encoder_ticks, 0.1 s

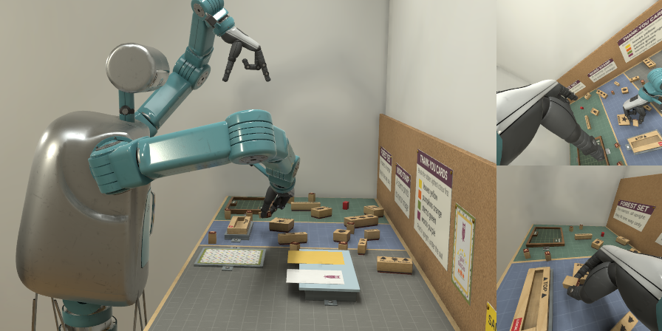R joints 122 31 -117 106 119 -22 25, 485 19 913, -37 41 -84, 74 67 0, 7, tips 15 30 125, 16 60 125, 7 44 64. L joints 147 22 -68 86 95 -115 66, 440 98 1275, 0 0 -100, -100 0 0, 72, tips 15 12 123, 16 -106 124, 6 -43 74. Torso joints 192. Base. Camera 183 -1416 1276, 17 97 -16, 99 -17 0
3434,2400,712,3251,3401,1794,2330,7,15,30,125,16,60,125,7,44,64,3723,2302,1279,3025,3128,736,2797,72,15,12,123,16,-106,124,6,-43,74,192,0,0,2048

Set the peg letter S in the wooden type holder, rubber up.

3625,2287,554,3309,3266,1871,2527,0,15,39,123,17,52,123,7,45,62,3724,2301,1279,3023,3128,736,2796,72,15,12,123,16,-106,124,6,-43,75,192,0,0,2048
